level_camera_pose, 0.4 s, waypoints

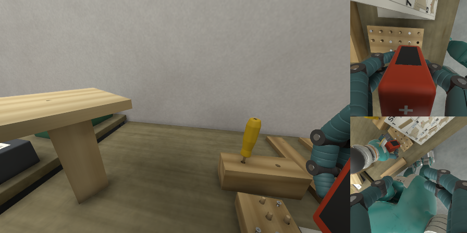R 263 -170 -89, -23 94 23, 61 33 -72, 49, tips 0 -34 146, 12 32 146, -12 33 147. L 159 111 60, 2 100 1, -21 1 -98, 35, tips 0 26 144, 12 -26 146, -12 -26 146. Base. Head 36 22. Camera 1069, 0 38 93, 100 0 0
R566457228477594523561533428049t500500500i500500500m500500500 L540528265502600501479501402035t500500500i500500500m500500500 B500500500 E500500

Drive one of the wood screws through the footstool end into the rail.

R566458228477594523561533428094t500477500i500523500m500523500 L540522265502600501479501402020t500455473i500539481m500539481 E499500
